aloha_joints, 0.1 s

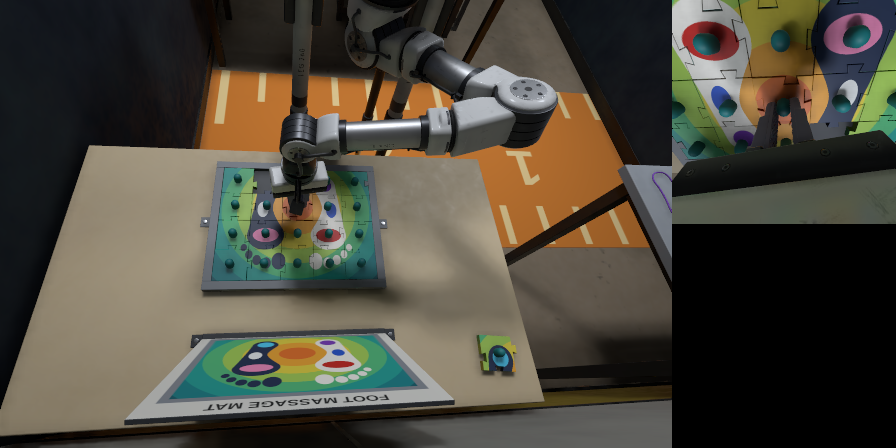R joints -39 105 93 134 81 77 -105, 542 -163 36, 0 0 -100, 18 -98 0, 17. Torso joints 560. Base. Camera 919 -172 711, -43 13 -89, 4 99 12
[-0.682, 1.832, 1.623, 2.345, 1.413, 1.350, -1.825, 0.15, 0.560, 0.000, 0.000, 0.000]

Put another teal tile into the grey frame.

[-0.680, 1.827, 1.634, 2.346, 1.425, 1.344, -1.827, 0.29, 0.561, 0.000, 0.000, 0.000]
